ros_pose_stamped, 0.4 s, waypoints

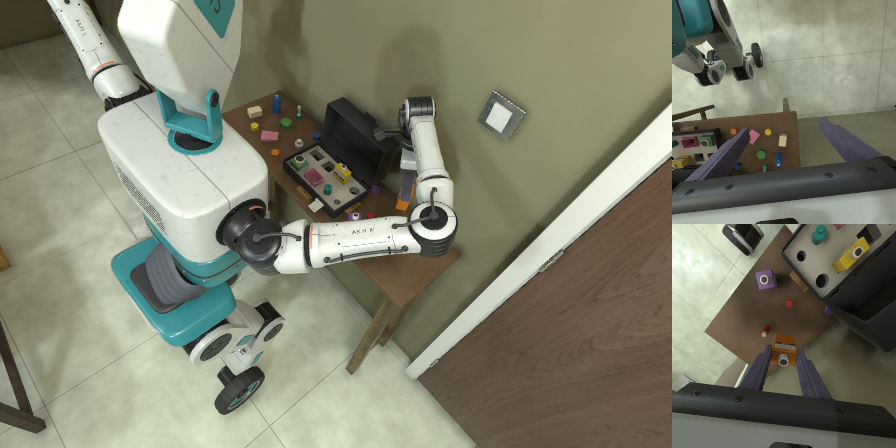R 512 -266 169, 10 -15 -98, 83 55 0, 43. L 341 389 262, 0 0 -100, 0 100 0, 128. Base. Camera -204 -559 980, 48 33 -81, 71 -69 14
right_pose: {position: {x: 0.5124, y: -0.2656, z: 0.1692}, orientation: {x: 0.470, y: 0.878, z: -0.041, w: 0.079}}
right_gripper: {position: 0.0429}
left_pose: {position: {x: 0.3412, y: 0.3892, z: 0.2618}, orientation: {x: -0.001, y: 1.000, z: 0.000, w: 0.000}}
left_gripper: {position: 0.1280}
base: {forward: 0.0000, left: 0.0000, turn_left: 0.000}

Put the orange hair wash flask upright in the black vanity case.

right_pose: {position: {x: 0.4911, y: -0.1214, z: 0.1681}, orientation: {x: 0.262, y: 0.961, z: -0.020, w: 0.083}}
right_gripper: {position: 0.0329}
left_pose: {position: {x: 0.3412, y: 0.3893, z: 0.2618}, orientation: {x: -0.001, y: 1.000, z: 0.000, w: 0.001}}
